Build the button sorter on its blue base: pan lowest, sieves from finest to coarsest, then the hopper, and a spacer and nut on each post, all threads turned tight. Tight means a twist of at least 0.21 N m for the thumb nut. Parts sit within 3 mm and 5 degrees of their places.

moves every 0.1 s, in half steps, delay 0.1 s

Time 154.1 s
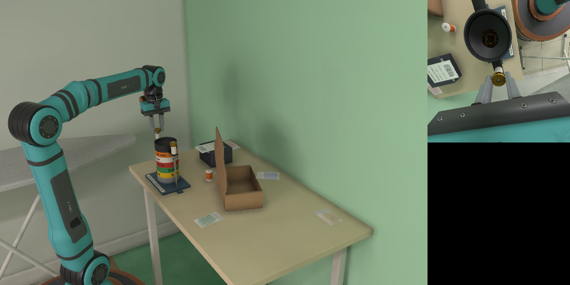C525 R434677654500600500404500473027

R498498500500630500500
R500498500500630500500
R500498500500630500500
R500498500500630500500
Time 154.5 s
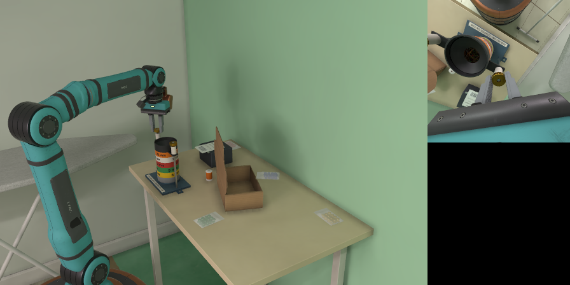C525 R434677654500600500414500551027

R500498500500630500500
R500498500500630500500
R500498500500630500500
R500498500500630500500
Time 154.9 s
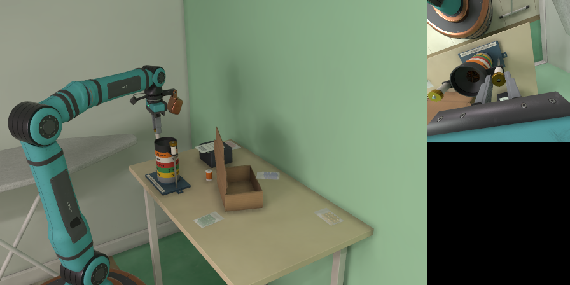C525 R434677654500600500477500597027

R500498498500630500500
R500498498500630500500
R499498498500630500500
R499498498500630500500
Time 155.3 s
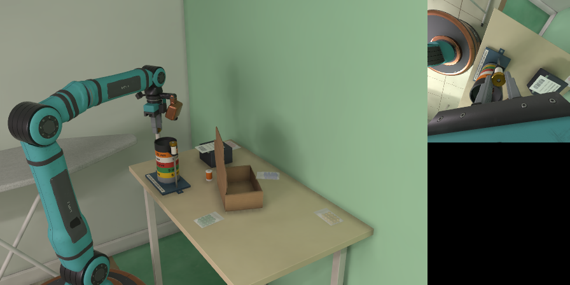C525 R434677654500600500554500584027

R499498498500630500500
R500498497500630500500
R499498497500630500500
R499498498500618500500
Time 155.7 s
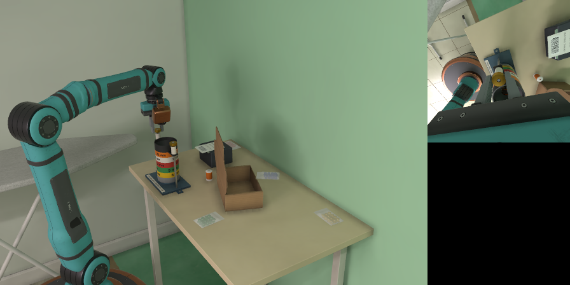C525 R434677654500600500598500519027

R500498498500594500500
R500498498500562500510
hold
R499498498500510500500
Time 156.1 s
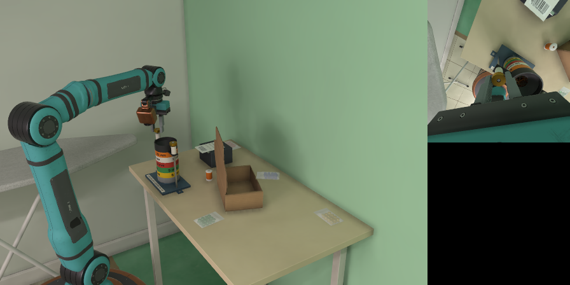C525 R434677654500600500594500465037

hold
hold
hold
R499498498500456500500
R497498499500410500500
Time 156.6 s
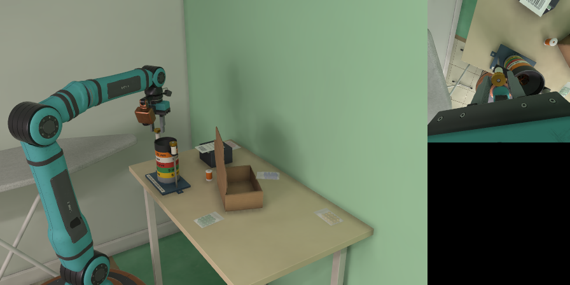C525 R434677654500600500593500464037

R497498499500376500500
R498498498500370500500
R500498498500370500500
R499498498500370500500
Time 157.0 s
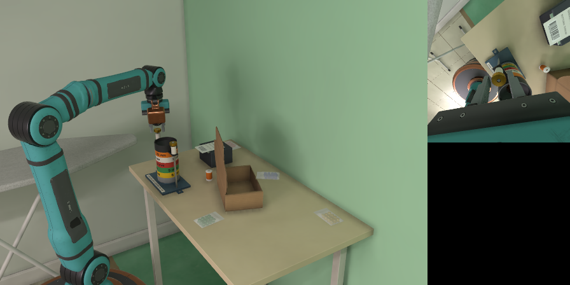C525 R434677654500600500594500535037

R499498497500370500500
R498498499500370500500
R499498498502370499500
R499498498502370499500
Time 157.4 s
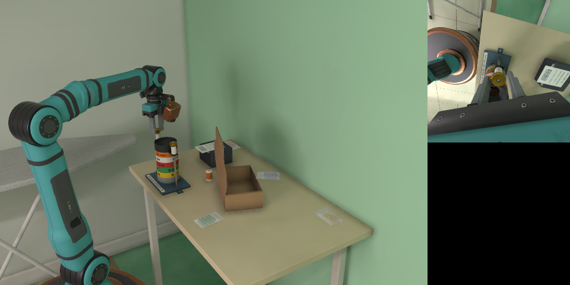C525 R434677654499600499539501592037

R499498496502370499500
R500498498500370500500
R498498498500370500500
R499498497500370500500
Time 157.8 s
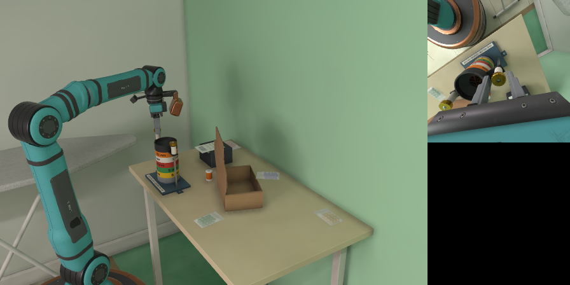C525 R434677654500600500461500592037

R499496497500370500500
R498498499500370500500
R499498498501370502500
R499498498501370502500
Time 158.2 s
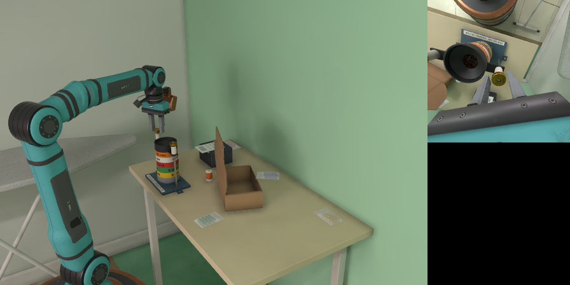C525 R434677654500600499406500535037

R499498498500372500500
R500498498500372500500
R498498498500370500500
R499498497502370501500
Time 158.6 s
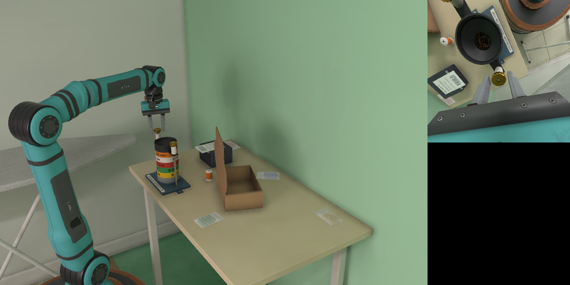C525 R434677654500600500410500457037

R498498499502370501500
R499498499500370500500
R499498498500370500500
R499498498500370500500
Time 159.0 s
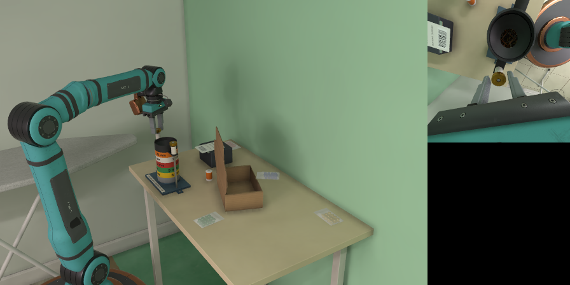C525 R434677654500600500469500405037

R500498498500370500500
R500498498500370500500
R500498498498382500500
R499498497498408499500
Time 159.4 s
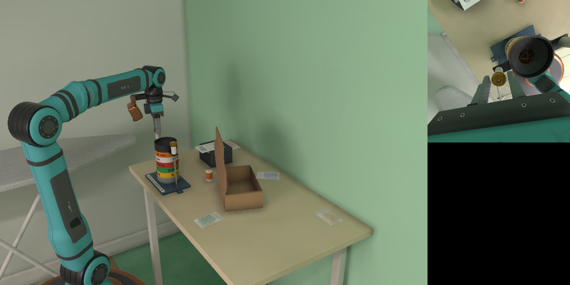C525 R434677654500600500547500412037

R498498499500440500481
R498496499500470500500
R499496499
hold
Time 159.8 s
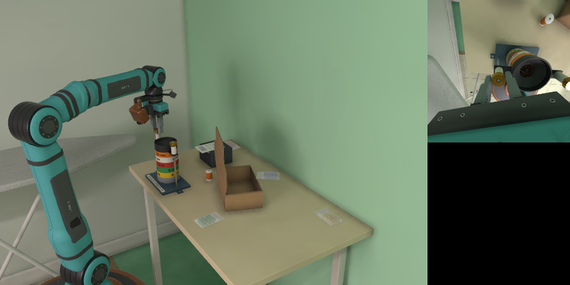C525 R434677654500600500575500434029

hold
hold
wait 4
R499496499500544500500
R499496499500590500500
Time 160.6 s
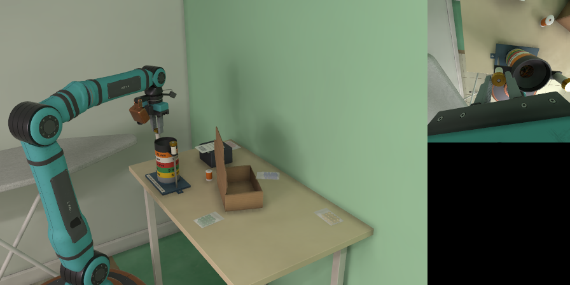C525 R434677654500600500571500430029

R499496499500622500500
R498496499500628500500
R498496499500630500500
R498496498500630500500
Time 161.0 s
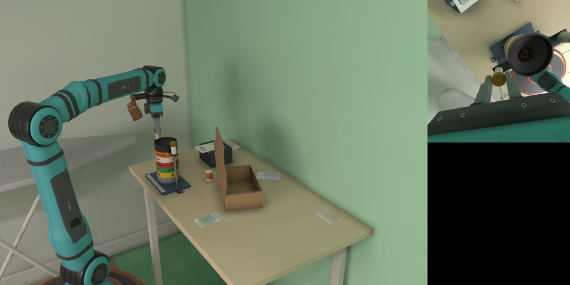C525 R434677654500600500502500400029

R498496498500630500500
R500496498500630500500
R499496498500630500500
R499496498500630500500
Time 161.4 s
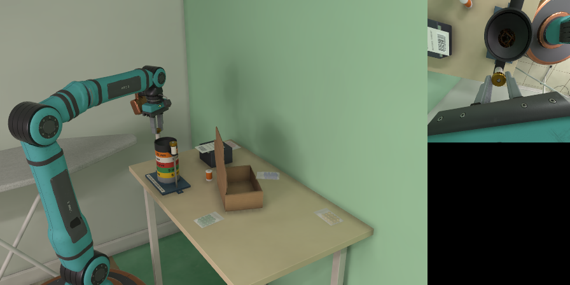C525 R434678654500600500429500430029

R499496499500630500500
R498496499500630500500
R498496499500630500500
R500496500500630500500
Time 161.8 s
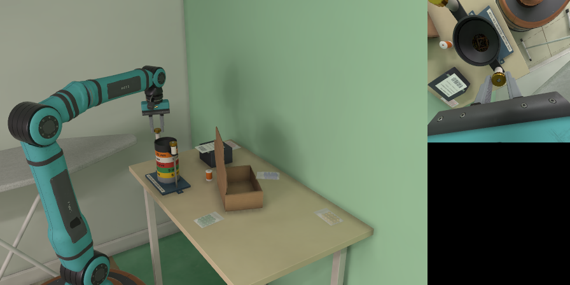C525 R434678654500600500400500502029

R500496500500630500500
R500496500500630500500
R500496500500630500500
R500496500500630500500
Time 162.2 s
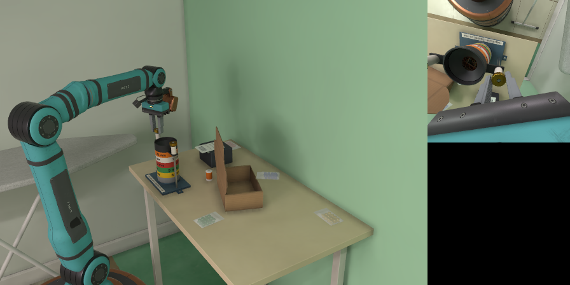C525 R434678654500600500433500574029

R500496500499630499500
R500496500498630499500
R501496498500630500500
R500496498500630500500
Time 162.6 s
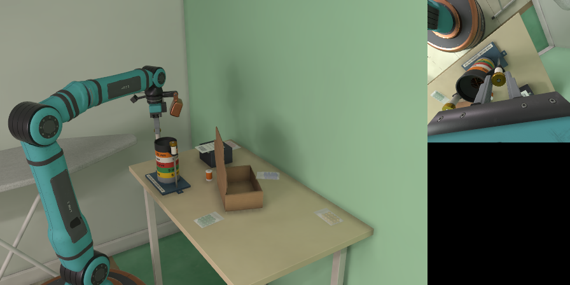C525 R434678654499600500507500600029

R500496498500630498500
R499496498499630498500
R499496498500630500500
R499496498500630500500
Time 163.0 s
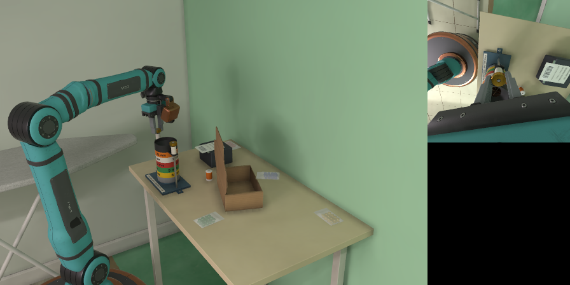C525 R434678654500600500577500564029

R498496499500630500500
R499496497500630500500
R501496498500618500500
R500496498500594500500
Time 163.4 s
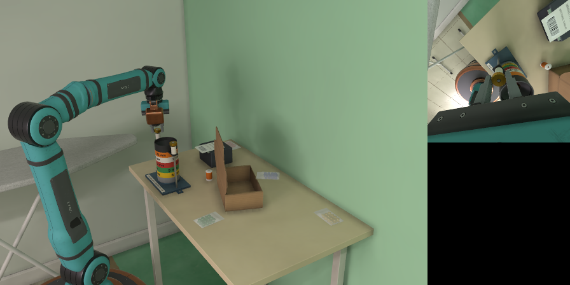C525 R434678654500600500600500491029

R500496498500562500510
R500496498500532500508
hold
hold
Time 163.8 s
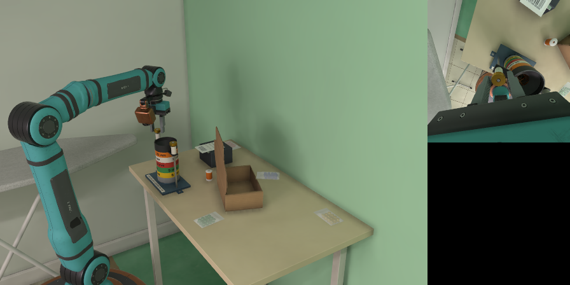C525 R434677654500600500593500463037

hold
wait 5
R499500498500454500500
R499500498500410500500
R499498498500376500500
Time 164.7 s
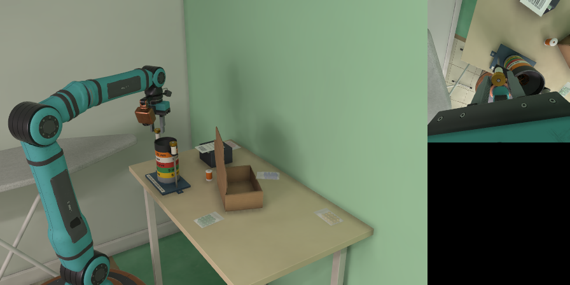C525 R434678654500600500597500477037

R498498498500372500500
R498498498500370500500
R499498498500370500500
R499498497500370500500
